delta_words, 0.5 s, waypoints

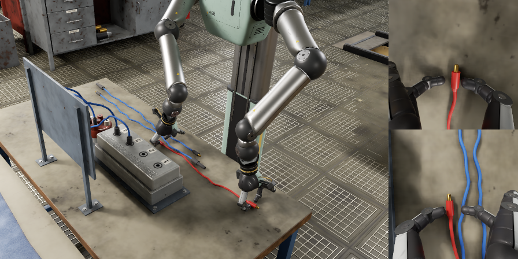R -92 963 1393, -19 92 34, 71 -11 70, 27, tips 0 -23 129, 23 99 133, 0 22 131, -23 103 129. L 256 977 1034, 19 98 -10, -67 5 -74, 28, tips 0 23 128, 23 -103 129, 0 -22 130, -23 -102 129. Base. Camera 1838, 3 54 84, 100 -5 0

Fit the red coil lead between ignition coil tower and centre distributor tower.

R near 1 tipaway 0 close 12t500506500i500503497m500493500r500501500 L right 1 down 2 away 1 tipaway 0 close 11t500496501i500500500m500507500 B500500500
